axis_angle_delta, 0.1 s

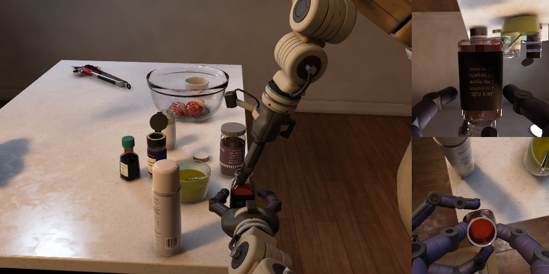R 363 -179 170, 32 -7 -94, -22 -97 0, 25, tips 0 -20 145, 0 22 146. L 363 -175 128, 9 -99 -15, 100 9 0, 51, tips 0 34 146, 0 -34 146. Camera 386 536 581, 6 -90 -43, -100 -7 1

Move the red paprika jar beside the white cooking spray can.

right position: 0.0 0.0 0.0; gripper: 1.0; thumb: 0.0 3.2 -1.7; index: 0.0 -4.6 -2.8
left position: 0.0 0.0 0.0; gripper: 4.2; thumb: 0.0 -0.5 0.0; index: 0.0 0.5 0.0
